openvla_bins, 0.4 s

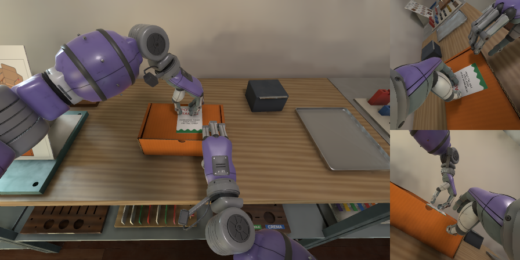R 34 29 474, -4 -26 96, -3 -96 -26, 46, tips 15 16 124, 21 77 125, 4 77 125, -12 78 122. L -28 -58 544, -17 62 77, -97 3 -24, 20, tips 15 -29 124, 21 -64 125, 4 -65 125, -13 -65 121. Base. Head 0 48. Camera 1301, 0 -67 -74

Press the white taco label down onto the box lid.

136 138 148 125 126 126 123 128 128 128 128 128 128 128 128 128 128 128 128 128 130 123 129 128 129 86 128 128 128 128 128 128 128 128 128 128 128 128 128 128 128 128 128
